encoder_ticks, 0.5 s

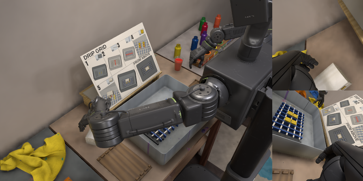R joints 47 87 -72 125 92 -37 -31, 374 -269 162, 0 0 -100, 50 87 0, 24, tips 13 14 105, 13 65 105, 5 37 62, -8 34 55, -18 33 50. L joints 81 63 -115 98 48 -51 86, 503 361 78, -15 -8 -99, -87 -46 17, 80, tips 13 7 104, 18 -85 105, 3 -86 105, -10 -85 103, -23 -83 88. Torso joints 804. Base. Camera -168 754 1060, 50 -51 -70, -71 -70 0
2587,3039,1226,3473,3099,1627,1694,24,13,14,105,13,65,105,5,37,62,-8,34,55,-18,33,50,2971,2769,739,3165,2590,1466,3023,80,13,7,104,18,-85,105,3,-86,105,-10,-85,103,-23,-83,88,804,0,0,2048

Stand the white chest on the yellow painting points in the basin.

2587,3039,1226,3473,3099,1627,1694,25,13,13,105,13,65,105,5,37,61,-8,34,55,-17,33,49,2907,2730,740,3107,2547,1512,3063,71,13,-1,104,18,-81,105,3,-83,105,-10,-82,102,-23,-82,89,804,0,0,2048
